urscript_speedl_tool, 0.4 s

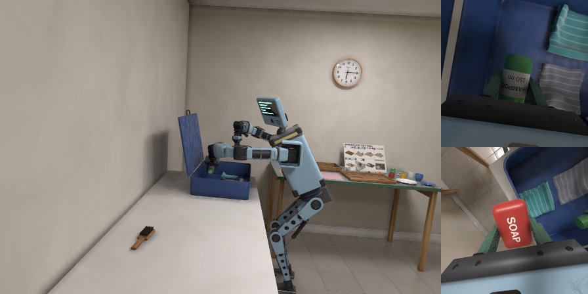R 167 431 2634, 0 100 0, -35 0 -94, 60. L -37 578 2409, -5 92 38, 99 9 -10, 49. Base. Camera 662, 1 16 99, 100 -6 0

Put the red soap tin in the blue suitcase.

speedl(in_tool([0.000, 0.000, 0.000, 0.00, 0.00, 0.00]), a=5) # right
rq_move(127) # right
speedl(in_tool([-0.026, 0.001, 0.061, 0.00, 0.00, 0.00]), a=5) # left
rq_move(153) # left
set_base([0.000, 0.000, 0.000])
